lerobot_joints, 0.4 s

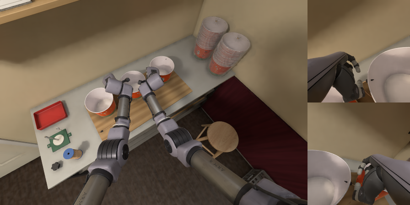R joints 37 -17 48 -33 -37 38, 725 -104 153, 26 11 -96, 94 -24 23, 12, tips 16 27 109, 22 64 109, 5 44 70, -12 41 62, -27 39 56. L joints 41 -17 41 -42 -46 52, 724 114 153, 17 -6 -98, -91 -39 -14, 10, tips 15 -28 108, 22 -64 110, 5 -43 72, -11 -41 62, -27 -39 56. Torso joints 588. Base. Camera 219 -15 859, 41 -10 -91, -24 -97 0
{"right_j1.pos": 36.7, "right_j2.pos": -16.7, "right_j3.pos": 48.0, "right_j4.pos": -33.1, "right_j5.pos": -37.4, "right_j6.pos": 37.6, "right_grip.pos": 12, "right_thumb_x.pos": 15.5, "right_thumb_y.pos": 27.5, "right_thumb_z.pos": 108.5, "right_index_x.pos": 22.5, "right_index_y.pos": 64.2, "right_index_z.pos": 109.4, "right_middle_x.pos": 5.0, "right_middle_y.pos": 44.3, "right_middle_z.pos": 69.9, "right_ring_x.pos": -11.5, "right_ring_y.pos": 41.5, "right_ring_z.pos": 61.8, "right_little_x.pos": -27.4, "right_little_y.pos": 39.1, "right_little_z.pos": 55.5, "left_j1.pos": 41.4, "left_j2.pos": -17.3, "left_j3.pos": 40.6, "left_j4.pos": -41.6, "left_j5.pos": -45.6, "left_j6.pos": 51.7, "left_grip.pos": 11, "left_thumb_x.pos": 15.3, "left_thumb_y.pos": -28.3, "left_thumb_z.pos": 108.4, "left_index_x.pos": 22.4, "left_index_y.pos": -64.3, "left_index_z.pos": 109.8, "left_middle_x.pos": 5.0, "left_middle_y.pos": -42.9, "left_middle_z.pos": 71.6, "left_ring_x.pos": -11.5, "left_ring_y.pos": -41.2, "left_ring_z.pos": 61.6, "left_little_x.pos": -27.4, "left_little_y.pos": -38.8, "left_little_z.pos": 56.1, "t1.pos": 588.0, "forward.pos": 0.0, "left.pos": 0.0, "turn_left.pos": 0.0}

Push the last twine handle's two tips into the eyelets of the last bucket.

{"right_j1.pos": 36.6, "right_j2.pos": -16.9, "right_j3.pos": 49.4, "right_j4.pos": -32.4, "right_j5.pos": -38.7, "right_j6.pos": 36.5, "right_grip.pos": 9, "right_thumb_x.pos": 15.9, "right_thumb_y.pos": 29.9, "right_thumb_z.pos": 108.7, "right_index_x.pos": 22.5, "right_index_y.pos": 63.2, "right_index_z.pos": 109.4, "right_middle_x.pos": 5.0, "right_middle_y.pos": 43.3, "right_middle_z.pos": 73.9, "right_ring_x.pos": -11.4, "right_ring_y.pos": 39.7, "right_ring_z.pos": 66.0, "right_little_x.pos": -27.4, "right_little_y.pos": 38.1, "right_little_z.pos": 59.5, "left_j1.pos": 41.0, "left_j2.pos": -17.6, "left_j3.pos": 42.7, "left_j4.pos": -40.9, "left_j5.pos": -47.1, "left_j6.pos": 50.2, "left_grip.pos": 9, "left_thumb_x.pos": 15.8, "left_thumb_y.pos": -29.6, "left_thumb_z.pos": 107.8, "left_index_x.pos": 22.5, "left_index_y.pos": -63.3, "left_index_z.pos": 109.4, "left_middle_x.pos": 5.0, "left_middle_y.pos": -43.3, "left_middle_z.pos": 73.6, "left_ring_x.pos": -11.6, "left_ring_y.pos": -40.7, "left_ring_z.pos": 65.3, "left_little_x.pos": -27.5, "left_little_y.pos": -38.3, "left_little_z.pos": 59.0, "t1.pos": 588.0, "forward.pos": 0.1, "left.pos": -0.2, "turn_left.pos": 0.0}
